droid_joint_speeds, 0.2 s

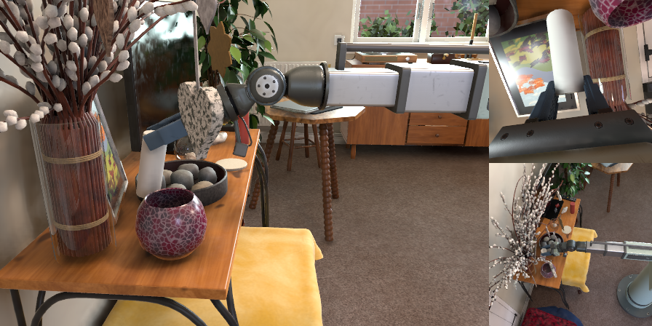R joints -7 92 105 105 7 -25 -8, 950 128 174, 90 17 -40, -19 98 0, 43. Camera 723 825 377, 9 -94 -34, -100 -9 -1

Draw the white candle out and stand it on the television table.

[-0.02, 0.00, 0.071, 0.071, -0.35, -0.53, 0.38, 0.68]
